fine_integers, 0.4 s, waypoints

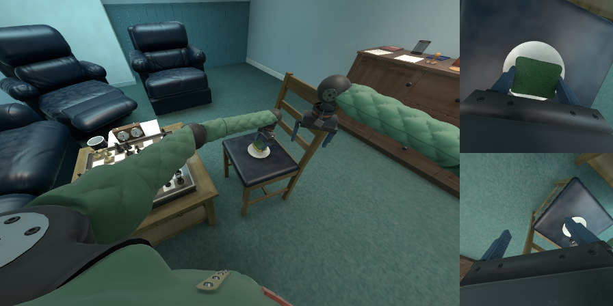R 685 -132 796, 0 0 -100, 0 100 0, 110. L 906 71 523, -24 24 -94, 70 71 0, 76. Camera 141 23 1210, 66 22 -72, 31 -95 0
68502,-13225,79624,-10,-31396,14,11000,90615,7103,52267,-10691,-26018,-1885,7629

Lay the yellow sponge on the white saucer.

68528,-13238,79593,-9,-31404,25,11000,90617,7112,51571,-10701,-26036,-1854,7500
